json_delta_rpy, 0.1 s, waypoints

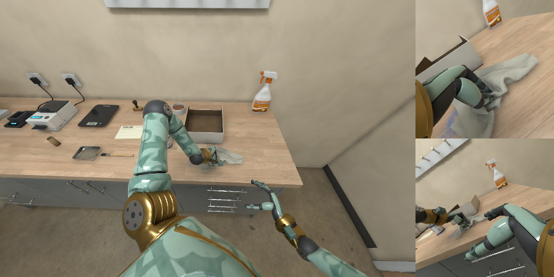R 345 83 81, -36 90 -26, 93 37 0, 81, tips 13 -10 103, 18 87 105, 3 89 105. L 384 302 14, 21 -23 -95, -77 -64 -2, 0, tips 11 -26 104, 16 -33 102, 5 -38 53. Camera 105 59 602, 44 48 -76, 73 -68 0

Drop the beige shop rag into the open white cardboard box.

{"right": {"position": {"x": 0.9, "y": -0.4, "z": -0.7}, "rotation": {"roll": 0.1, "pitch": -0.1, "yaw": -0.7}, "grip": 0.99, "thumb": {"thumb_x": -0.1, "thumb_y": -0.2, "thumb_z": 0.5}, "index": {"index_x": 0.0, "index_y": 2.0, "index_z": 0.0}, "middle": {"middle_x": 0.0, "middle_y": 0.2, "middle_z": 0.0}}, "left": {"position": {"x": 26.1, "y": 7.9, "z": -2.2}, "rotation": {"roll": -0.3, "pitch": -0.2, "yaw": 0.5}, "thumb": {"thumb_x": 7.2, "thumb_y": -36.5, "thumb_z": -20.3}, "index": {"index_x": 6.9, "index_y": 29.0, "index_z": -25.8}, "middle": {"middle_x": 0.0, "middle_y": 0.0, "middle_z": 0.1}}}
